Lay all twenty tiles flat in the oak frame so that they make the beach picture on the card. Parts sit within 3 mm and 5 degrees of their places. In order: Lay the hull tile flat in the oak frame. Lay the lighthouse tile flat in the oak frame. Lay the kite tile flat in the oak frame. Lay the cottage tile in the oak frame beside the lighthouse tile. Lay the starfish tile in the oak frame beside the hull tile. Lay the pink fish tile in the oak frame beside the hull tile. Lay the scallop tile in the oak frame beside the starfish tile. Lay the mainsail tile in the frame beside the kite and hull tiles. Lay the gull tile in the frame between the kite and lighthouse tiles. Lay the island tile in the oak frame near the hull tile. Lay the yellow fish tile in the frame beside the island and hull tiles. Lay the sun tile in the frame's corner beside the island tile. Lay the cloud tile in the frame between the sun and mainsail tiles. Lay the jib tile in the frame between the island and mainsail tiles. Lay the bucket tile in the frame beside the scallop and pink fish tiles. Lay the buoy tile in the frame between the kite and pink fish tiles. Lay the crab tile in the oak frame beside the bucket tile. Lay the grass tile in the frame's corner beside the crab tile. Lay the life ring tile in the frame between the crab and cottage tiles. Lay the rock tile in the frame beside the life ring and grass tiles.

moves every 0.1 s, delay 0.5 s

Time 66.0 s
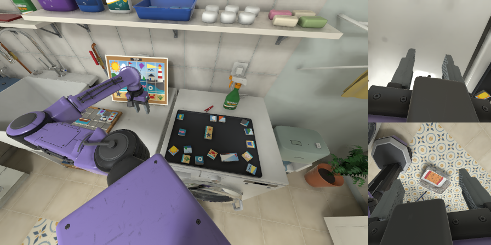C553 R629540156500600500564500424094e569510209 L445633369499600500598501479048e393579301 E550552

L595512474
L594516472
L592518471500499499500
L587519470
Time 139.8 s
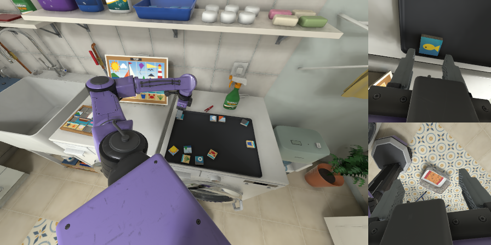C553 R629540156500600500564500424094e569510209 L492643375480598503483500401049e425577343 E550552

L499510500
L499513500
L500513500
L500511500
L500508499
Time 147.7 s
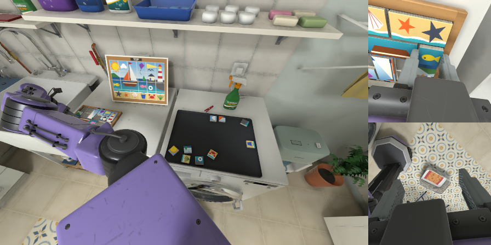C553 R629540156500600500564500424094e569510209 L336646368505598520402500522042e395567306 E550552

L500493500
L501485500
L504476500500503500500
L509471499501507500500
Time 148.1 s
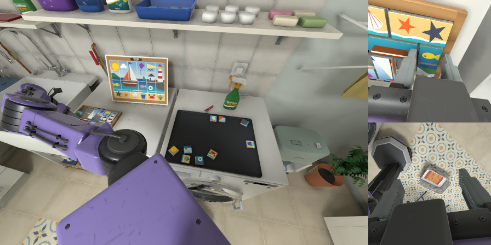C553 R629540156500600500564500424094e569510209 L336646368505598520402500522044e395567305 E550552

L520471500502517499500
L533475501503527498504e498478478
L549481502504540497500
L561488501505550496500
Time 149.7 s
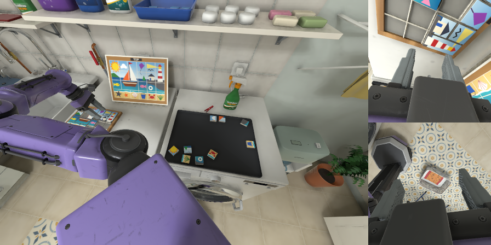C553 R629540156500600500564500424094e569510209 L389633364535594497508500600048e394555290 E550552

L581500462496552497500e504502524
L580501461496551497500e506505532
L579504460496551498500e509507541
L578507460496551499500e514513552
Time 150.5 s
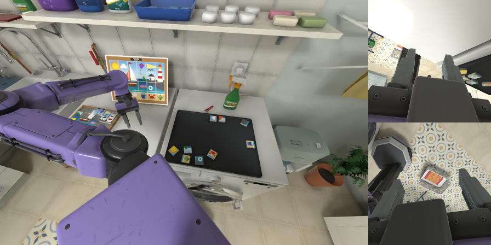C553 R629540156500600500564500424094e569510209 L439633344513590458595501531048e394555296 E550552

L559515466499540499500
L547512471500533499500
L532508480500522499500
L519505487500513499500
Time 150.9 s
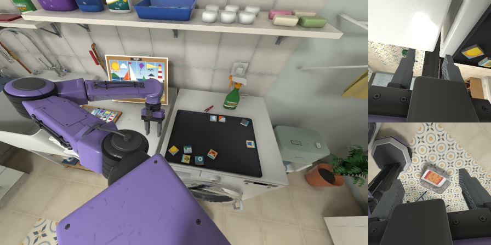C553 R629540156500600500564500424094e569510209 L464636332488588454597501476048e400559314 E550552

L509502494500506499500
hold
hold
hold
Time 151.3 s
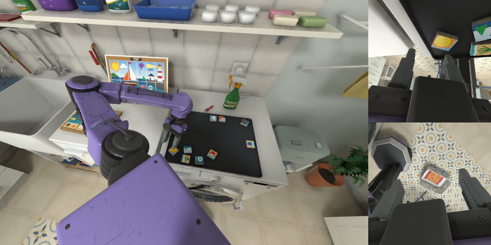C553 R629540156500600500564500424094e569510209 L480641322470587461580501440048e415572335 E550552

hold
L500503500
L500506500
L500511499
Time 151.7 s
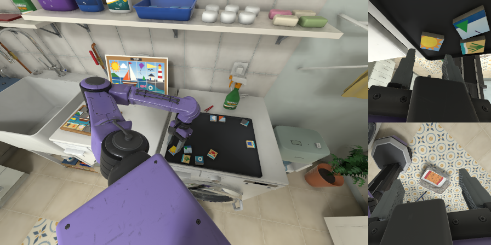C553 R629540156500600500564500424094e569510209 L485642319467588465573500431048e422576340 E550552

L500513499
L500513500
L500511500
L499509500
L500506500
L500504500
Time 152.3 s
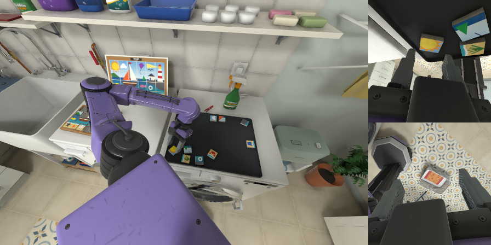C553 R629540156500600500564500424094e569510209 L485643319467588465573500431048e422576340 E550552

hold
hold
hold
L500500500500500500460
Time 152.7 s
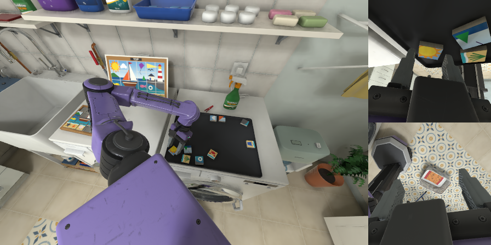C553 R629540156500600500564500424094e569510209 L485647319467588465573500431048e422577341 E550552

L500500500500500500460
L500500500500500500460
L500500500500500500490
L500500500500500500490
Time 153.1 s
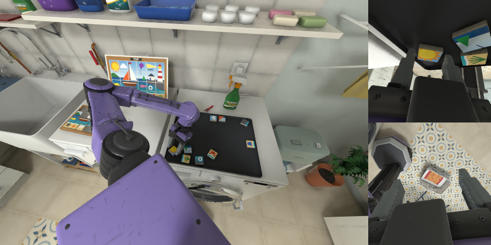C553 R629540156500600500564500424094e569510209 L485648319467588465573500431048e423577341 E550552

L500500500500500500490
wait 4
L500492500
L500482500
L499472500
L497466502500498500500
L492466507500493501500
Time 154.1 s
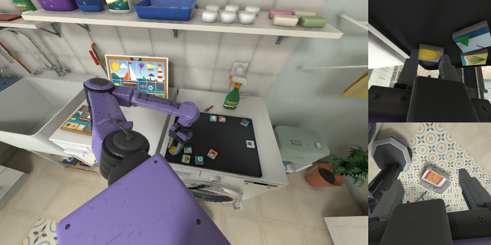C553 R629540156500600500564500424094e569510209 L485648319467588465573500431037e423577341 E550552

L485469515499485501500
L473478525499473501500
L461486534499462500500e457470454
L449493540500453500500
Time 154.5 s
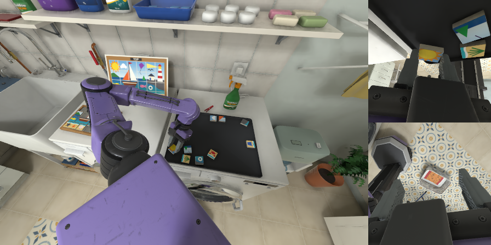C553 R629540156500600500564500424094e569510209 L485643319467588465573500431037e422576340 E550552

L441496542501447500500
L435498542501444500500
L432499541501443501500
L429500540501442501500
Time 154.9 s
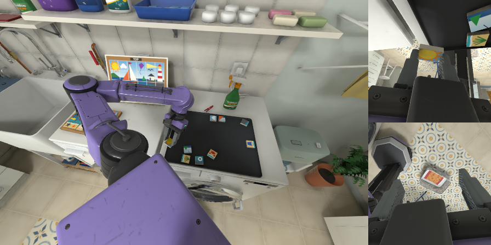C553 R629540156500600500564500424094e569510209 L480634324473587459584500446037e415571335 E550552

L426500539501442501500
L424500538501443501500
L423500538501443501500e492495463
L422500537501443500500e494499471
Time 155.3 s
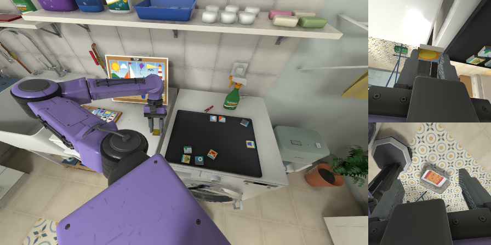C553 R629540156500600500564500424094e569510209 L462633337500587451600500499037e401562316 E550552

L421500538500443500500e496500477
L420500537500444500500e497502484
L418500537500444501500e498503490
L417500537500444501500e498506495
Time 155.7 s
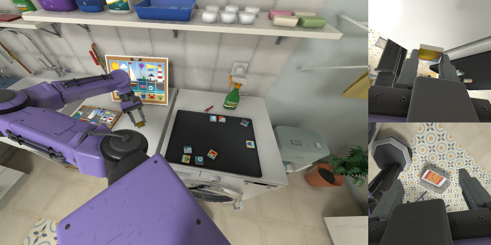C553 R629540156500600500564500424094e569510209 L442633348525588459585500552037e395557299 E550552

L416501537501443501500
L416504536501443501500
L415508535501443501500
L413512534500443501500e500515516
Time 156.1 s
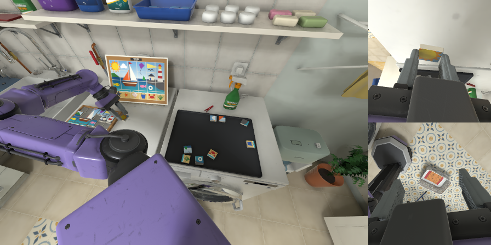C553 R629540156500600500564500424094e569510209 L415632361546587484532500595037e393556291 E550552

L413515533500442501500e501518519
L414517531500443501500
L417518529501446501500
L428516525501454501500
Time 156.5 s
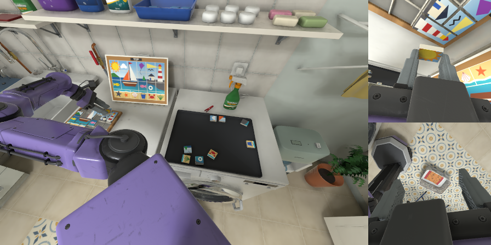C553 R629540156500600500564500424094e569510209 L388633372547587513472501596037e393558291 E550552

L442513520501463502500
L462508515500474502500
L478504510500484501500
L490502506500492501500
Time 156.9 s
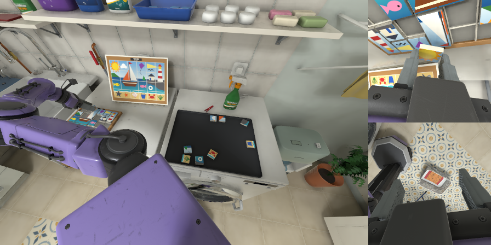C553 R629540156500600500564500424094e569510209 L364637381533588535426501567037e393564296 E550552

hold
hold
hold
L501500501
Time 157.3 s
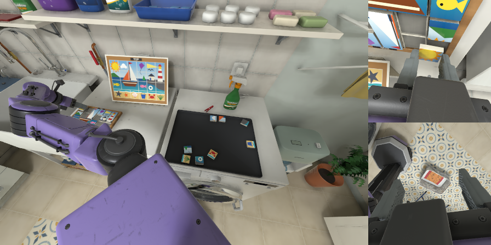C553 R629540156500600500564500424094e569510209 L343642387513587547403500526037e395571306 E550552

hold
hold
L501503501
L500507501
L500510501
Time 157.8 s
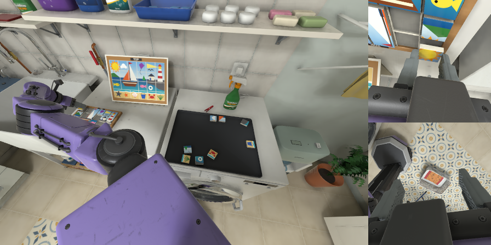C553 R629540156500600500564500424094e569510209 L341642388510588547402500522037e396572308 E550552

L500510500
L500508500
L500506500
L500504500
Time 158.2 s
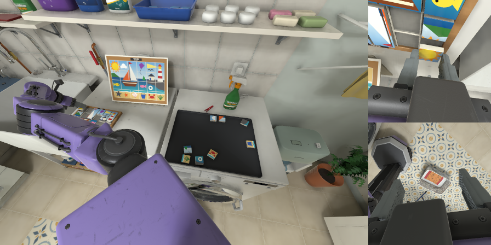C553 R629540156500600500564500424094e569510209 L341642388510588547402500522037e396573308 E550552

hold
hold
L500501500500500500510
L500500500500500500507
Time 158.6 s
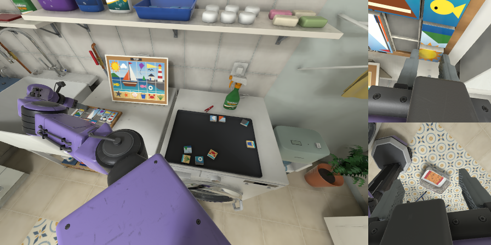C553 R629540156500600500564500424094e569510209 L341645388510588547402500522037e396575309 E550552

hold
hold
hold
hold
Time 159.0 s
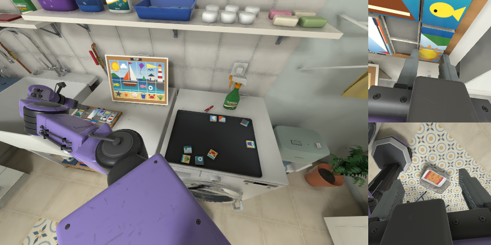C553 R629540156500600500564500424094e569510209 L341646388510588547402500522038e396576309 E550552

L501492500
L501484500
L505475499500502500500
L512470498500505500500
L528470497499512500500e495468480
L546473496498519500500e496465474
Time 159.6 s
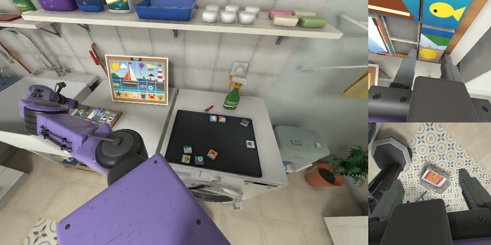C553 R629540156500600500564500424094e569510209 L341646389510588547402500522044e396576310 E550552

L567480494497528501500
L583487492497534501500
L594493491497539501500
L599497490497542501500
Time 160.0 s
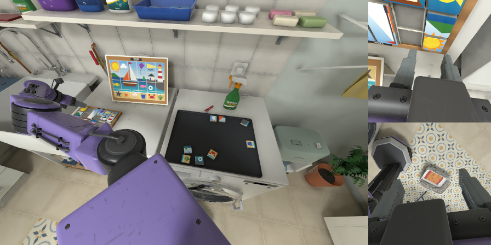C553 R629540156500600500564500424094e569510209 L343639388511588547403500524044e396570307 E550552

L601499489497543502500e503482492
L601500488497544502500e504486498
L600501488497544503500e504490504
L599501488497544503500e505493510
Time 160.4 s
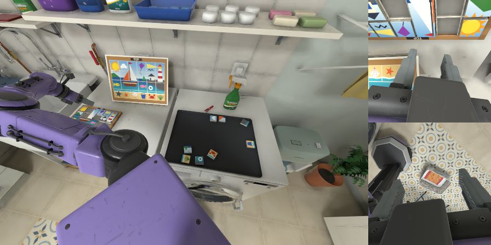C553 R629540156500600500564500424094e569510209 L363633387522589539414499551044e395559300 E550552

L599501488498543503500e506496516
L599500488499543503500e507499522
L598500489499543503500
L597500489500543504500
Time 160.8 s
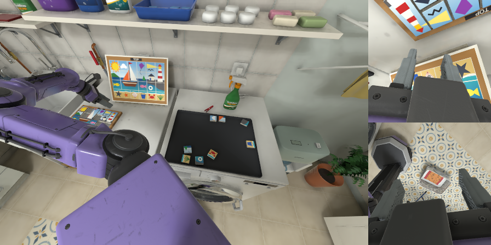C553 R629540156500600500564500424094e569510209 L394633384534591523445499583044e396552296 E550552

L596501489500543504500
L595501489501543503500
L595501489501543503500
L595500490502543503500
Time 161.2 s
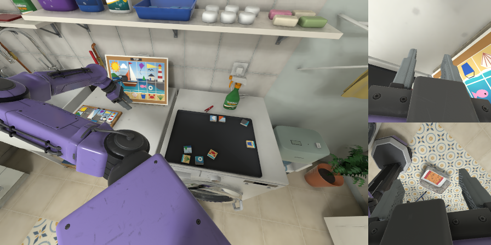C553 R629540156500600500564500424094e569510209 L425633380537593505488500599044e397550300 E550552

L594500491502542503500
L594501491503542503500
L594504492503542502500
L594508492503542502500
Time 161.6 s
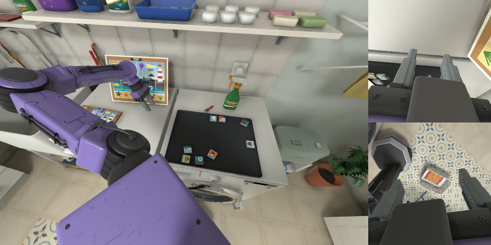C553 R629540156500600500564500424094e569510209 L455633377531594489535500594044e401551312 E550552

L595512493504542501500
L595515493504542501500e585555540
L593517493505541500500e590545530
L589517494505539500500e592535520
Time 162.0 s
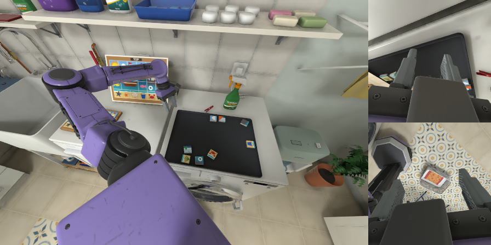C553 R629540156500600500564500424094e569510209 L484634375519596478573501568044e411562329 E550552

L577515494505534500500e581526510
L562513495504528500500
L541509497503519500500
L524506499502511500500
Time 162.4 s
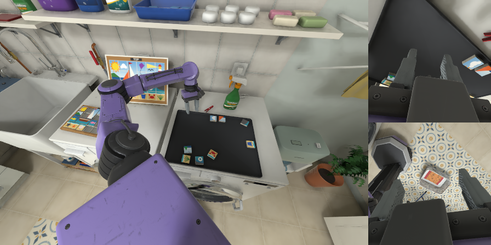C553 R629540156500600500564500424094e569510209 L510637373508597475594501534044e432582346 E550552

L511503500
hold
hold
hold
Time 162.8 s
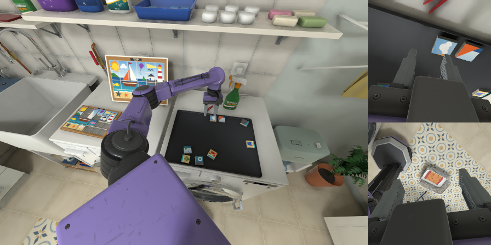C553 R629540156500600500564500424094e569510209 L537642371498598478600500493044e458592351 E550552

L500503500500501500500
L500506500
L500510500
L500512500
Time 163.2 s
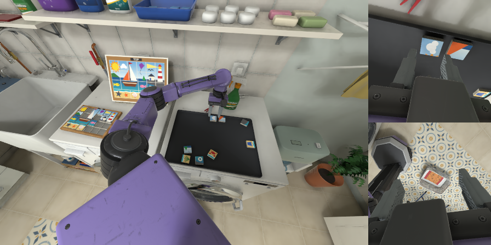C553 R629540156500600500564500424094e569510209 L542643371496598480599501486044e466593351 E550552

L500513500
L499512500
L500509499
L500506500
L500504500
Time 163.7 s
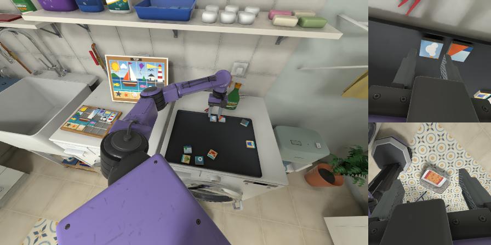C553 R629540156500600500564500424094e569510209 L542645371496598480599501485044e466593351 E550552

hold
hold
hold
L500500500500500499460
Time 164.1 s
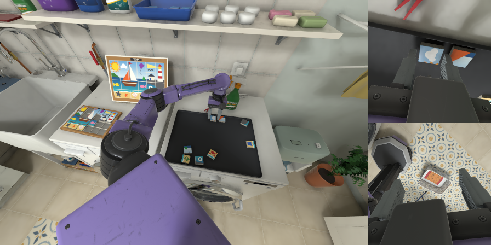C553 R629540156500600500564500424094e569510209 L542649371496598480599501485044e466594350 E550552

L500500500500500499460
L499500500500500500463
hold
hold
hold
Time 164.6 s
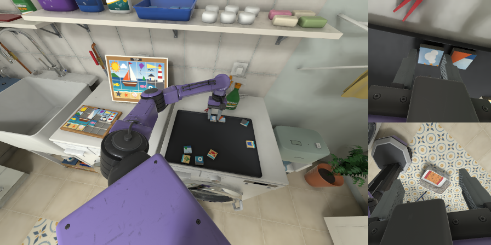C553 R629540156500600500564500424094e569510209 L542649371496598480599501485044e466595350 E550552

L500492500e500500500
L500482500e499497501
L499471500
L496465500500501500500
L487465500500504500500
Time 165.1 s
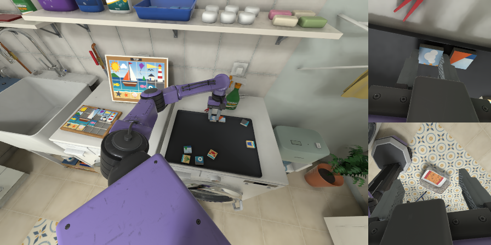C553 R629540156500600500564500424094e569510209 L541649371497598480599500485037e466595350 E550552

L475469502500506500500
L456477503500511500500e462487501
L438486505499515500500e448489497
L421493506499519501500e436488492
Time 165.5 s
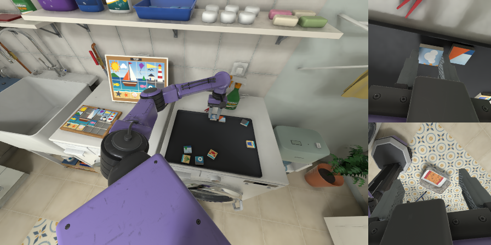C553 R629540156500600500564500424094e569510209 L541645371497598480599500485037e466594350 E550552

L411497507499522501500
L406498507500523501500
L404499507499524501500
L403500507499524501500
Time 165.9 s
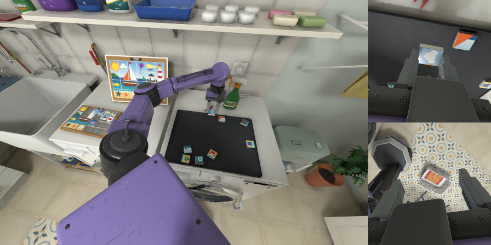C553 R629540156500600500564500424094e569510209 L537636371496598480598500481037e459589352 E550552

L402500507499524501500
L402500507500524501500
L403499507500524500500
L403499507500524500500
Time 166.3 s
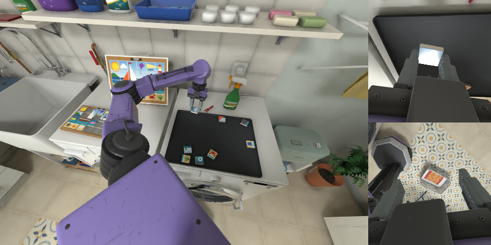C553 R629540156500600500564500424094e569510209 L510633374492598482591500459037e438584348 E550552

L403499508500523500500
L403499508500523501500
L404500508500523501500
L404500507500524501500
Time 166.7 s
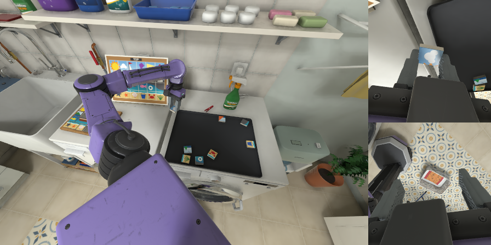C553 R629540156500600500564500424094e569510209 L480633376487598484578500437037e418571337 E550552

L404500507500524501500
L404500507500524501500
L405501507500524501500
L405504507500524500500
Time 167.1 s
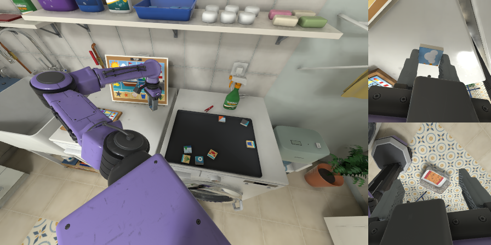C553 R629540156500600500564500424094e569510209 L450633378484598488559500420037e405561323 E550552

L405507508500524500500
L404511508500524501500
L405515508501524501500
L407517508501523501500
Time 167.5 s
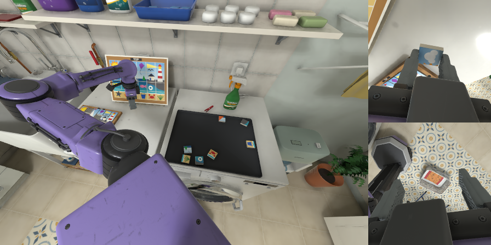C553 R629540156500600500564500424094e569510209 L420633381481598493537500407037e398559310 E550552

L412517507501522501500
L424515506501519501500
L439512506501516502500
L459508504501511502500
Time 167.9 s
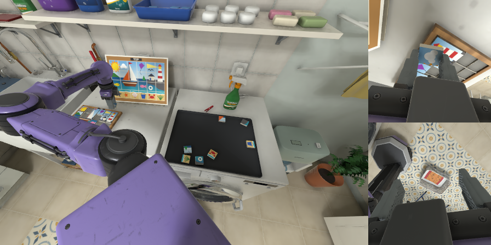C553 R629540156500600500564500424094e569510209 L390635383481598497512499401037e395564303 E550552

L476504504501507501500
hold
L496500502
hold
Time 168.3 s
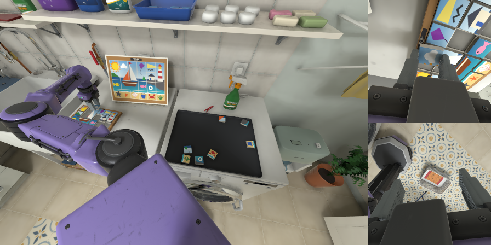C553 R629540156500600500564500424094e569510209 L362641385481598502488500401037e394572304 E550552

hold
hold
L499503500
L498506500
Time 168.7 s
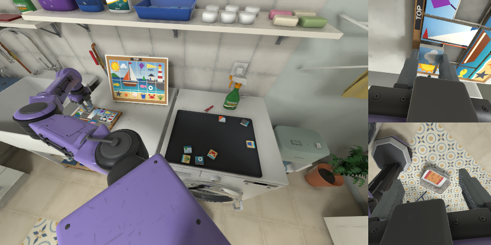C553 R629540156500600500564500424094e569510209 L351643386480598504479500402037e396575308 E550552

L498509500
L499509500
L499508500
L500506500
L500504500
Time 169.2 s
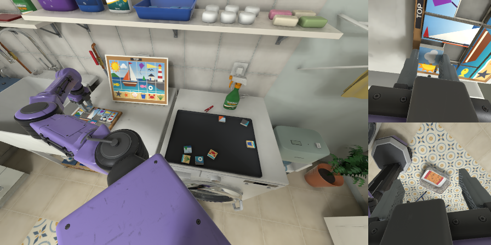C553 R629540156500600500564500424094e569510209 L351643386480598505478500402037e396575308 E550552

hold
hold
L500501500500500500510
L500500500500500500507
